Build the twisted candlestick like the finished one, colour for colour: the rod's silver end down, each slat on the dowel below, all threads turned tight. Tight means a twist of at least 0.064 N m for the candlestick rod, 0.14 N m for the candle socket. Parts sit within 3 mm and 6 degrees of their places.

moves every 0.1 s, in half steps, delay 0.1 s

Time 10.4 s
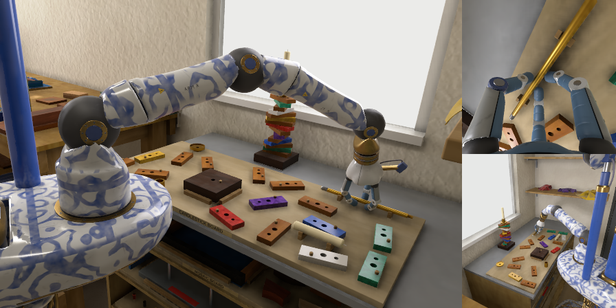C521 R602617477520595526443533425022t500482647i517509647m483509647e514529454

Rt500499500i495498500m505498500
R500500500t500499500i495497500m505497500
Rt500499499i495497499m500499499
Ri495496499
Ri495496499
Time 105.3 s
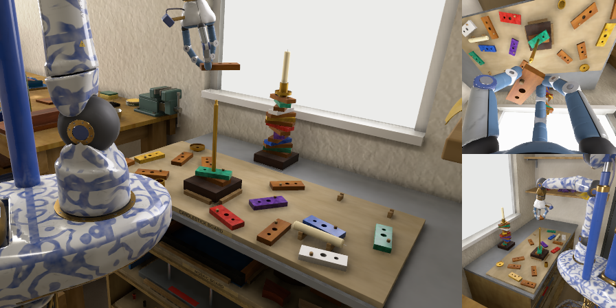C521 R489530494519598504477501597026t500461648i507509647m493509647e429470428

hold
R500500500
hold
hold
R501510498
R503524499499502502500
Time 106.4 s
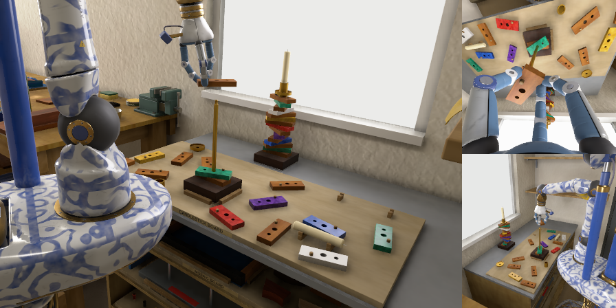C521 R488543493517599502478502598026t500461648i507509647m493509647e429470428

R500546500
R501532498
R500518500
R500506500
R500502500
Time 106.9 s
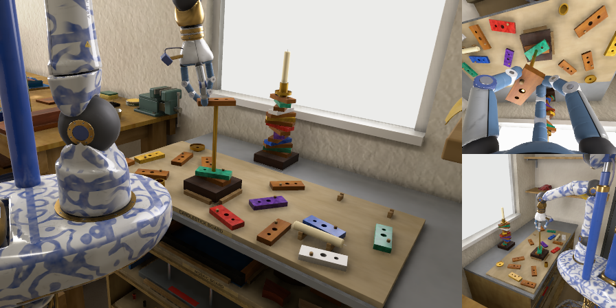C521 R488554493517599502478502598026t500461648i507509647m493509647e432470428

hold
hold
R500496500
R500494500501500503500
hold
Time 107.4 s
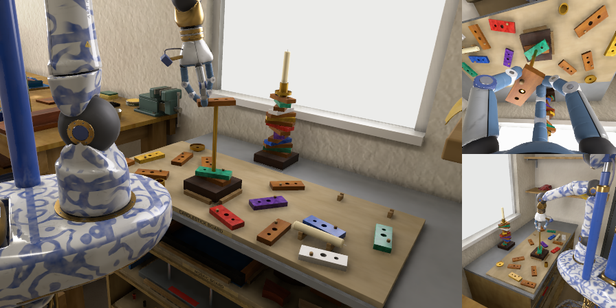C521 R488554493516599502478502598026t500461648i507509647m493509647e432470428

R502498501
R502500501
R502502501
R500504500
R500504500
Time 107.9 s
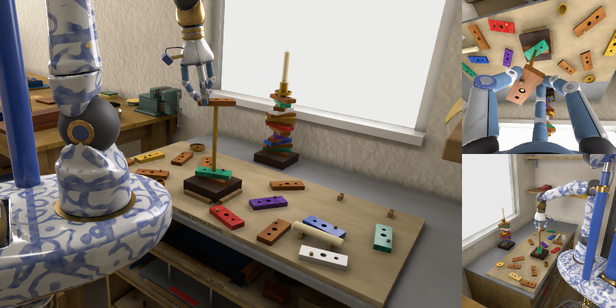C521 R489554493515599502478501598026t500461648i507509647m493509647e433470428

hold
hold
hold
R500510500
R502520501501500503500
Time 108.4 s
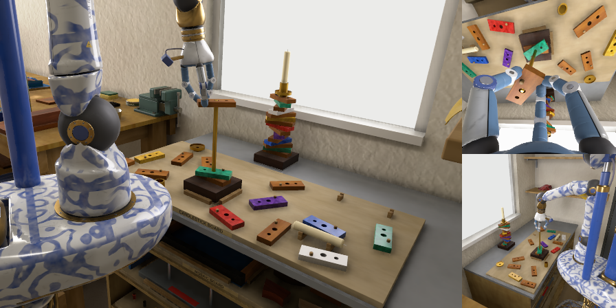C521 R489555493516599502478501598026t500461648i507509647m493509647e434470428

R502538501
R503556499
R501572498499502502500
R502580501
R502584501
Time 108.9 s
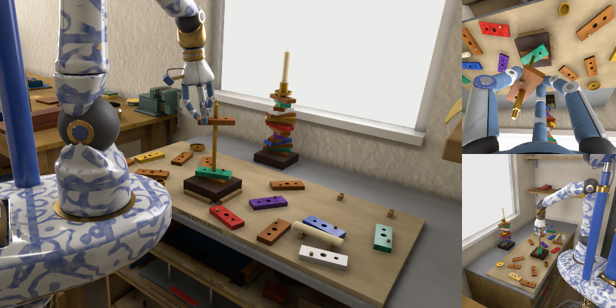C521 R489569493514599502479501598026t500461648i507509647m493509647e442470429

R502584501
R502584501501500503500
R502584501e586524522
R502576501
R500560500
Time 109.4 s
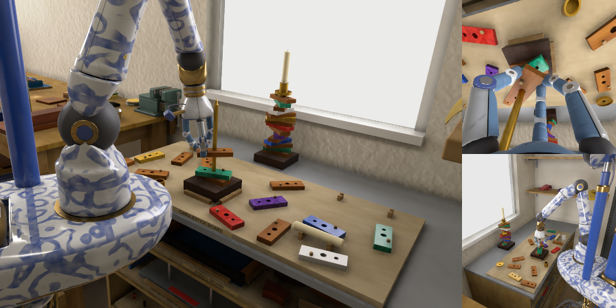C521 R489591494512599501479501598026t500461648i508509647m493508647e465474433

R500544500
R502528501
R500518500
R500514500501502498500
R502512501499502497500
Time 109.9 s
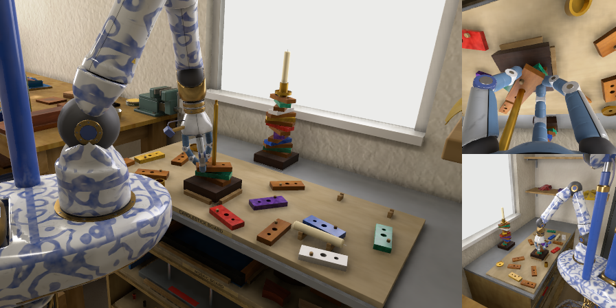C521 R489601494513599502480501598026t500461648i508509647m493508647e473478439

R500508500500502496500
hold
hold
hold
Rt500504500i500497500m500498500
Rt500499500i499500500m501500500
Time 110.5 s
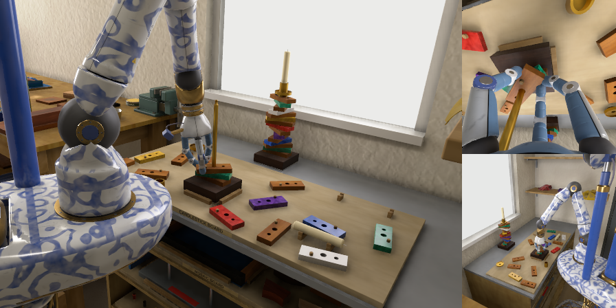C521 R489602494515599502481501598026t500461648i507509647m493508647e472478440

Ri501500500m499500500
Rt500500499i502501500m498500500
Rt500499500i503501500m497501500
R500500500t500498500i504502501m497501500
R494490498t500494499i514506500m488505499
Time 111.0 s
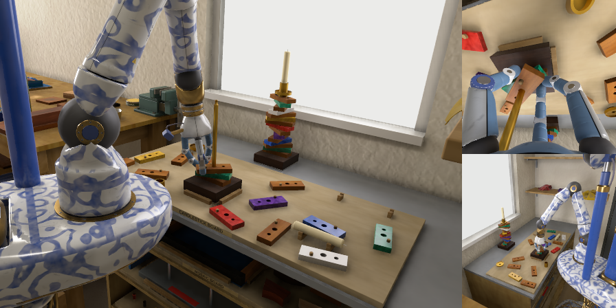C521 R489602494515599502481501598031t500457648i508510646m490510648e472478440

R484478499t500489498i527511499m480509499
R462464507500502500500t500487499i529512499m474512500
R446454525500504500500t500486500i524511500m475512500
R445452560499510502500t500486500i518509500m479510500
R457456592499516502500t500492499
